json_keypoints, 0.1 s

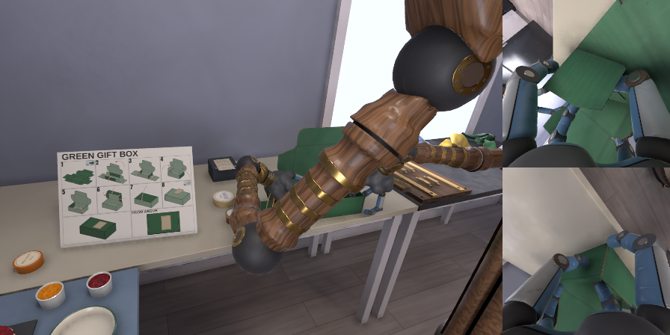R 508 -95 53, 45 3 -89, -4 100 1, 3, tips 0 -6 175, 64 0 179, -5 17 177, -92 2 177. L 562 130 50, -5 -82 -58, 4 57 -82, 53, tips 0 43 177, 81 0 183, 0 -30 179, -102 -1 181. Base. Camera -239 662 632, 84 -32 -44, -34 -94 4
{"right": {"points": [453.5, -98.0, 160.3, 508.2, -106.3, 53.2, 507.3, -83.7, 53.4], "thumb": [0.0, -5.6, 175.1], "index": [64.4, 0.0, 178.9], "middle": [-5.0, 16.7, 177.2], "ring": [-91.9, 2.2, 176.6]}, "left": {"points": [568.1, 228.0, 119.5, 563.1, 151.1, 20.5, 560.2, 109.0, 80.4], "thumb": [0.0, 43.0, 177.2], "index": [80.8, 0.0, 183.5], "middle": [-0.2, -29.8, 179.0], "ring": [-102.5, -0.8, 180.7]}, "base": [0.0, 0.0, 0.000]}

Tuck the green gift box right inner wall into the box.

{"right": {"points": [465.4, -95.8, 146.2, 505.7, -104.6, 33.1, 505.1, -84.6, 33.1], "thumb": [0.0, 8.5, 165.2], "index": [64.4, 0.2, 178.8], "middle": [0.9, 0.4, 168.5], "ring": [-77.4, 2.3, 179.8]}, "left": {"points": [568.2, 228.3, 114.7, 563.2, 154.6, 10.7, 559.8, 105.3, 81.9], "thumb": [0.0, 56.6, 180.9], "index": [72.6, 0.1, 183.7], "middle": [-0.2, -29.7, 179.0], "ring": [-97.0, -2.2, 182.4]}, "base": [0.0, 0.1, 0.000]}
